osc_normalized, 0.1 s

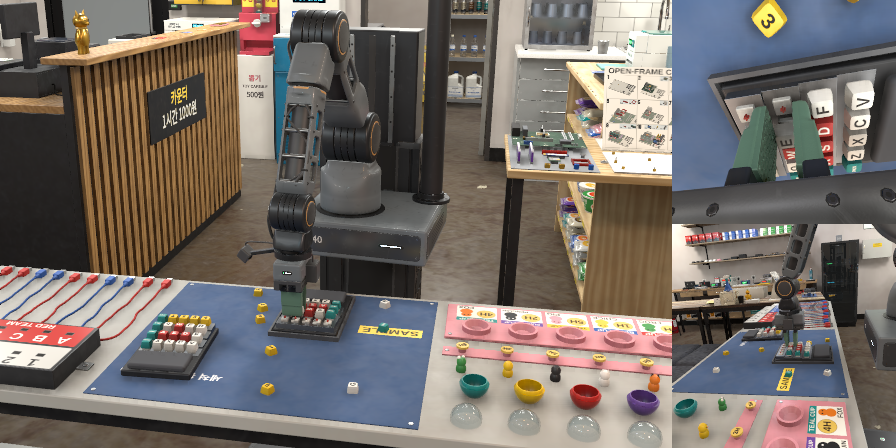R 427 -12 40, 0 0 -100, -100 -9 0, 17. Base. Camera 1700 434 651, -91 -26 -31, -28 96 0

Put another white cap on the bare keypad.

[0.000, 0.000, 0.000, 0.000, 0.000, 0.000, 0.42, 0.000, 0.000, 0.000]
